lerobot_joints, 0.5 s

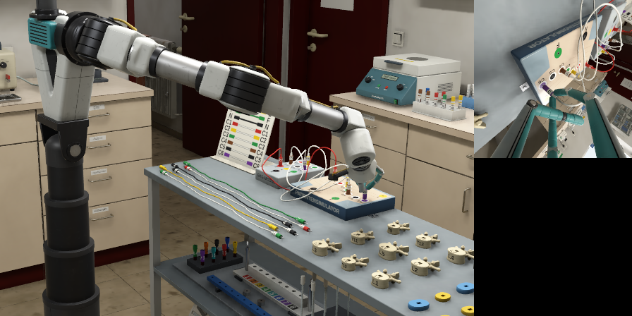R joints 66 64 -85 65 139 -34 -68, 708 -475 81, 65 45 -61, 50 35 79, 34, tips 0 53 154, 8 3 200, -8 3 200. Torso joints 486. Base. Camera -838 -1829 763, 60 75 -28, 79 -62 2
{"j1.pos": 65.7, "j2.pos": 64.0, "j3.pos": -85.3, "j4.pos": 65.3, "j5.pos": 138.6, "j6.pos": -34.0, "j7.pos": -68.2, "grip.pos": 19, "thumb_x.pos": 0.0, "thumb_y.pos": 53.1, "thumb_z.pos": 154.1, "index_x.pos": 8.0, "index_y.pos": 3.2, "index_z.pos": 199.8, "middle_x.pos": -7.5, "middle_y.pos": 3.1, "middle_z.pos": 199.7, "t1.pos": 486.1, "forward.pos": 0.0, "left.pos": 0.0, "turn_left.pos": 0.0}

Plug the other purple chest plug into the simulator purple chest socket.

{"j1.pos": 64.6, "j2.pos": 63.5, "j3.pos": -84.6, "j4.pos": 64.2, "j5.pos": 139.2, "j6.pos": -34.2, "j7.pos": -69.3, "grip.pos": 18, "thumb_x.pos": 0.0, "thumb_y.pos": 53.1, "thumb_z.pos": 154.1, "index_x.pos": -6.0, "index_y.pos": 0.2, "index_z.pos": 194.8, "middle_x.pos": 5.5, "middle_y.pos": -1.9, "middle_z.pos": 194.7, "t1.pos": 486.1, "forward.pos": 0.0, "left.pos": 0.0, "turn_left.pos": 0.0}
